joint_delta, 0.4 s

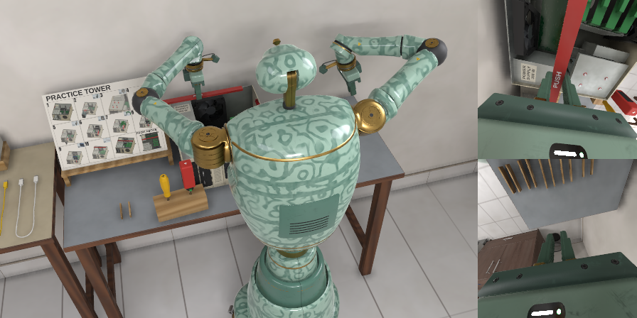R joints 138 62 -127 127 -121 113 -71, 377 -338 1079, 1 -26 -97, 100 2 1, 14. L joints 97 37 -82 85 132 -123 1, 540 219 1064, -1 1 -100, -100 -1 1, 21. Torso joints 345. Base. Camera -1016 329 2238, 70 -11 -70, -21 -98 -6

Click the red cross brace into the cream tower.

R500501500500500500500500 L430389506407390571469479
